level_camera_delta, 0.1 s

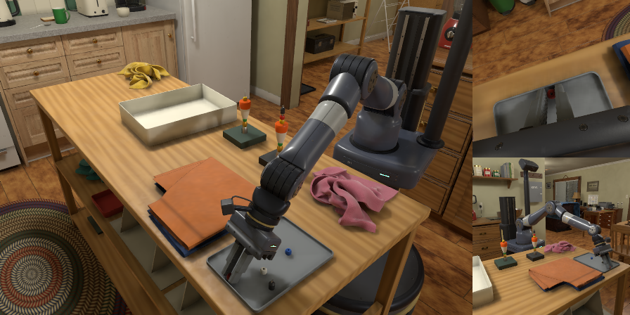R -9 601 521, -45 83 -33, -59 0 81, 14. Base. Camera 621, 0 52 85, 100 0 0

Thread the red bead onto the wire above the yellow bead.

R500487500500500500495 B500500500
